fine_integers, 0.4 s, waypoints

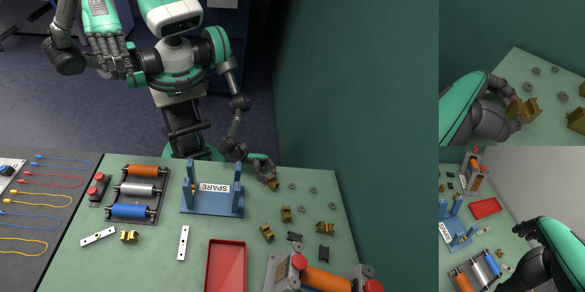R 444 -224 536, 0 0 -100, 100 0 0, 96, tips 15 -12 123, 21 106 124, 4 106 125, -13 107 122, -28 104 102. L 672 174 37, 79 11 -60, 15 -99 0, 21, tips 15 -31 124, 24 -66 125, 7 -67 125, -10 -42 56, -22 -42 51. Base. Camera 1024 -222 849, -57 27 -78, 41 91 1
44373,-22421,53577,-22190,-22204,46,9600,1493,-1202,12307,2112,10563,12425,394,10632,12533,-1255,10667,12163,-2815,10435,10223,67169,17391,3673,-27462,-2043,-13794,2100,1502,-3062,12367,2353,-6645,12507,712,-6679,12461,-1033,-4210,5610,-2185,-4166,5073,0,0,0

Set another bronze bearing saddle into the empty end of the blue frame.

44316,-22443,53603,-22192,-22206,40,9600,1492,-1200,12307,2112,10562,12425,393,10631,12533,-1256,10666,12164,-2815,10434,10224,67422,16398,7779,-27309,-1287,-14463,597,1843,-6047,11088,2152,-5050,11996,599,-5178,11859,-1056,-4232,5597,-2114,-4087,5133,4,9,3
